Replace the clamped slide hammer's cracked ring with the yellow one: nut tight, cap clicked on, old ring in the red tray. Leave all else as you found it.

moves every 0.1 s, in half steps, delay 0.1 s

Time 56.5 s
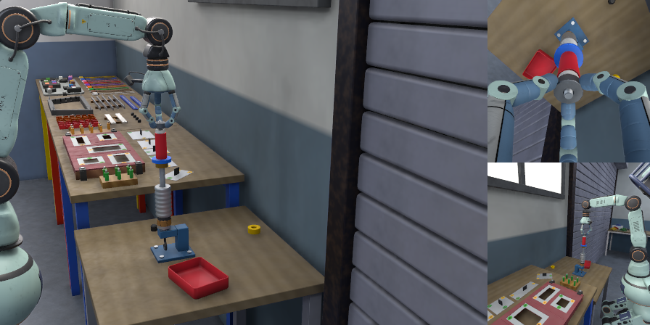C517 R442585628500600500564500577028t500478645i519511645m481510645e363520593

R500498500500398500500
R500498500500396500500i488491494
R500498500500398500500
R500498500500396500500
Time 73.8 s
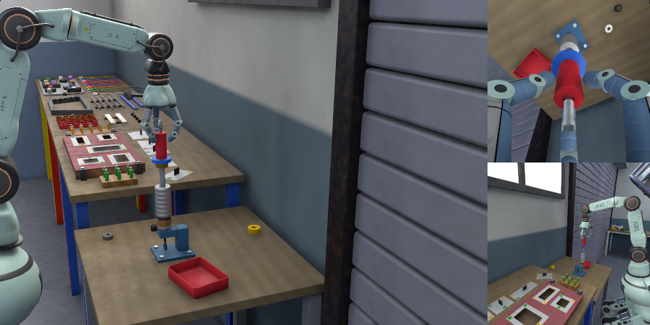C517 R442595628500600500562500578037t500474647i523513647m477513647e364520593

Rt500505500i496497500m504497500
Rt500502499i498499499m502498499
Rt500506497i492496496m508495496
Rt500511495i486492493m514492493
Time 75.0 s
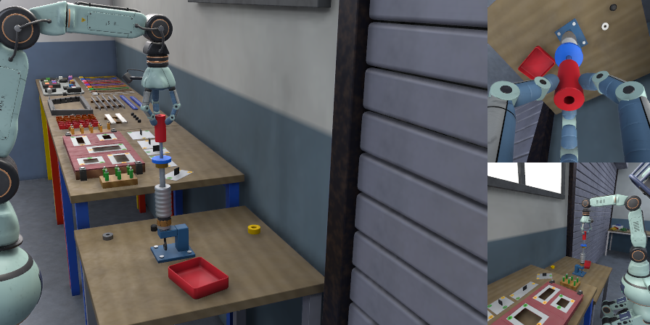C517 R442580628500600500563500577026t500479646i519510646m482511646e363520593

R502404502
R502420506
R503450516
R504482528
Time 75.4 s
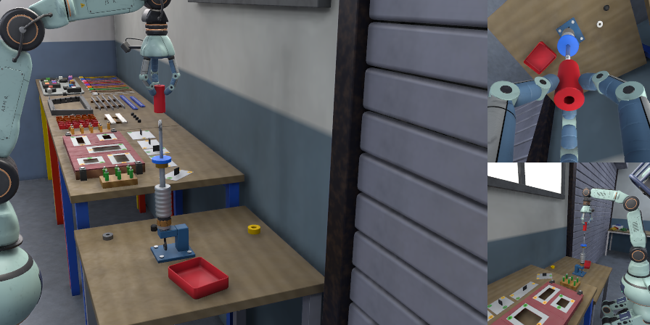C517 R442561629500600500563500577026t500479646i519510646m482511646e366521594

R509520549
R512548563
R512568567
R512582563
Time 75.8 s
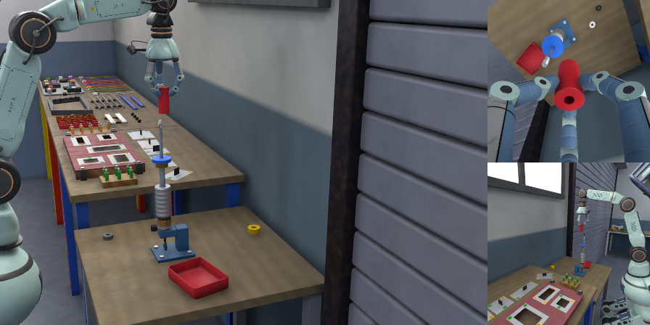C517 R444567640500600500563500577026t500479646i519510646m482511646e371523598

R512592557
R511594551
R509600545502498500500
R509600541
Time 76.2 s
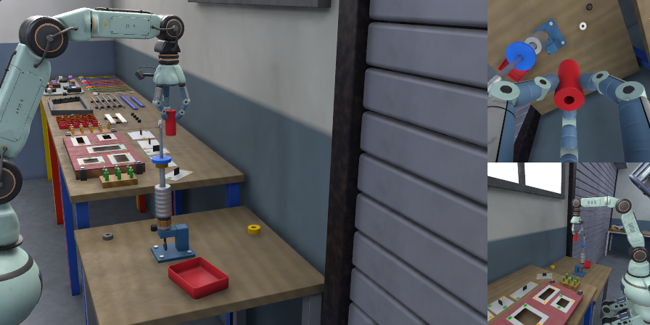C517 R447587652500600499563501577026t500479646i519510646m482511646e376526603

R512600537
R512602535
R510602535
R510602535
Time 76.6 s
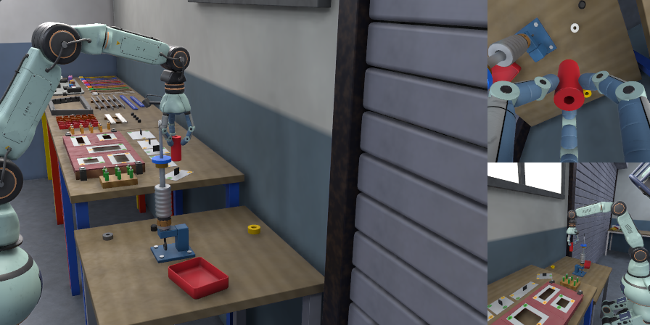C517 R449609661499600500563501578026t500479646i519510646m482511646e381530608

R510602535
R510600535i484493492m514490492
R510600535500498498500
R510602535
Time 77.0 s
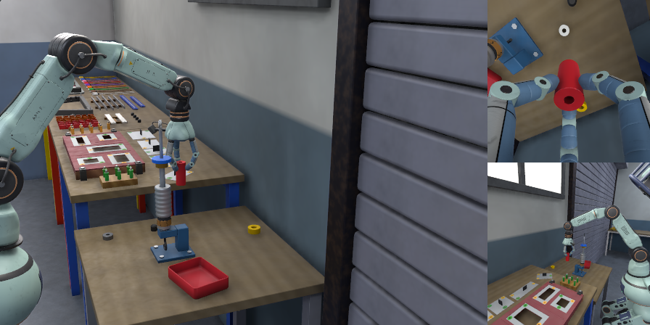C517 R452632668499600500563501578026t500479646i518511646m482511646e389537616

R510600535
R510604535
R508600527
R507596520
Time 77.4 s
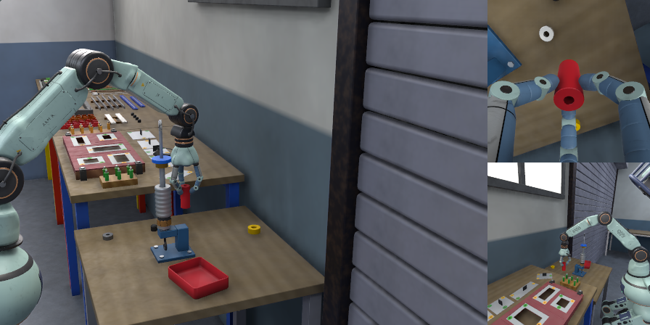C517 R454655676500600499562501578026t500479646i518511646m481511646e397548625

R503576510
R500556502
R498536500
R500524500t500508497i489494495m512493494
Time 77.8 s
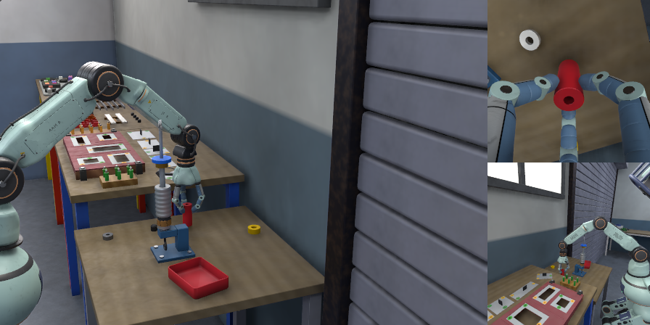C517 R455670678500600500562500578026t500479646i518511646m481511646e402558630

R500510500500502500500t500503499i496498498m504498498
Rt500499500i501501500m499501500
R500502500500502500500t500497500i502502500m497501500
Rt500495500i504503500m496502500
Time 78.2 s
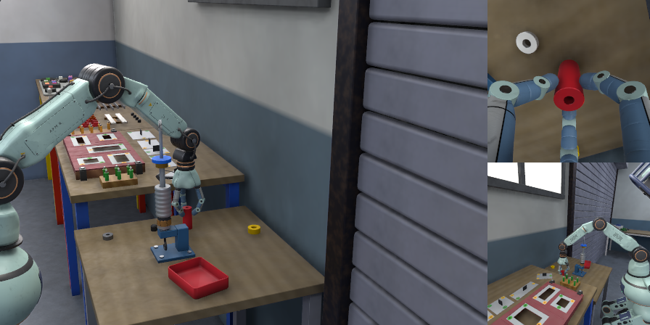C517 R455672678500600500563500578029t500478646i520511646m480512646e403559631

Rt500493500i505503500m495503500
Rt500495500
R500498500i503501501
R500486500
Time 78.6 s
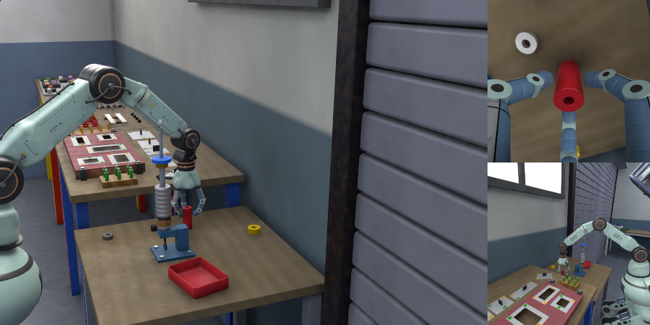C517 R455672678500600500563500577041t500471646i524514646m475515646e403559631

R500472500
R498446498
R496424496t500493501i506503500m494503501
R485412483494500498500t500485501i513508500m487507501
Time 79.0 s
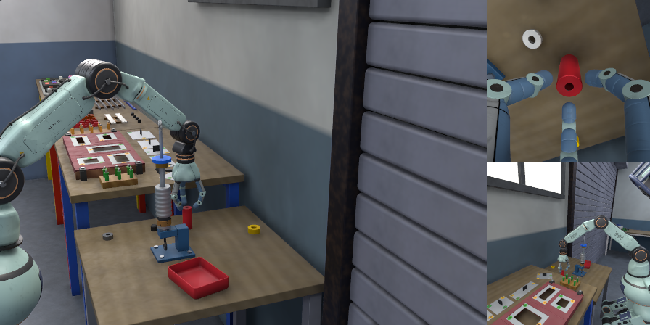C517 R454664678500600500563500577043t500471646i526515647m475515646e401556630

R474410468488500495500
R467410458484500495500t500491500
R463412454482498495500
R463416452482498495500
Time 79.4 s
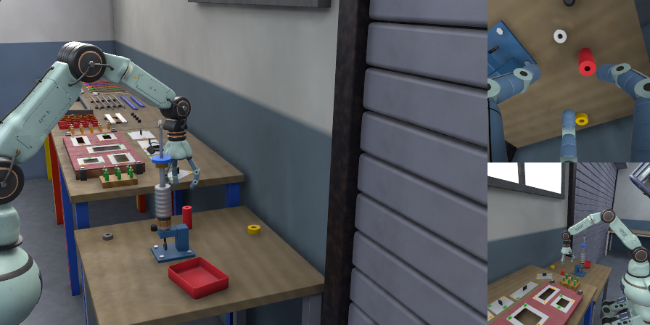C517 R449644670504600492563504577071t500456647i538522647m463521647e392544623

R463418452482500493500
R461416449480500493500
R461418451480500495500
R463420450482500495500
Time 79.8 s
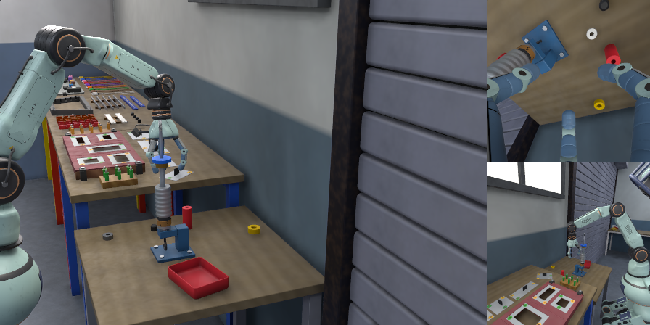C517 R440626659509597479563511577073t500455647i538522647m462522647e381533615

R471428444484500495500
R490452433486500497500
R509474426490500499500
R519490429
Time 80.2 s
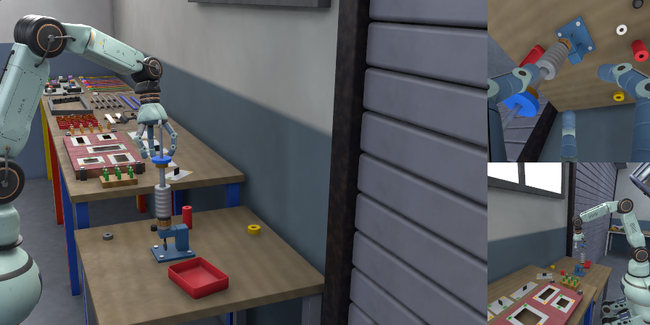C517 R436613645513594470563516576073t500455647i538522647m462522647e373526607

R520500439498500500500
R517502455
R512500473
R507500486
